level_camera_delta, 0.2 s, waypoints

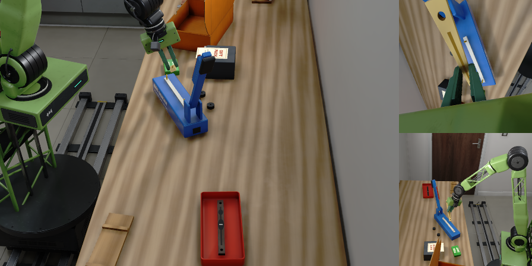R -98 913 1475, 31 95 -3, -93 30 -21, 15. Base. Camera 1088, -1 62 78, 100 2 0

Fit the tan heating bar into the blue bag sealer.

R500500499500500500494 B497511505
